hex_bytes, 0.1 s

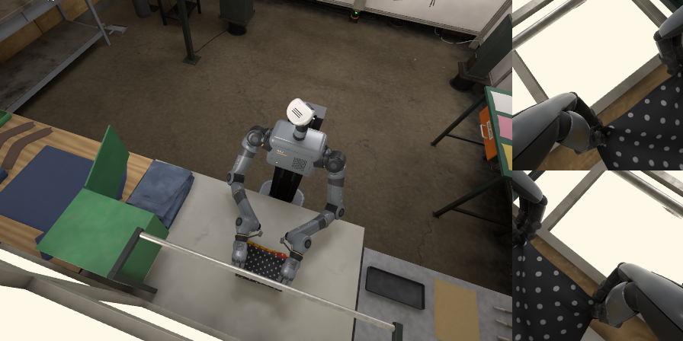R -16 1285 214, -10 77 -63, -12 -64 -76, 0, tips 14 39 123, 24 49 124, 6 51 126, -13 47 121. L 172 1278 154, -29 77 -57, 34 64 69, 0, tips 16 -40 124, 24 -52 125, 6 -50 126, -13 -47 121. Base. Camera 2290, 4 86 51, 100 -5 0

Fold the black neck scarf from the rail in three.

8077C48258068137FCFFF8008008008008008008008008008008008007F48488277FC80A7FFFFF800800800800800800800800800800800800800800800
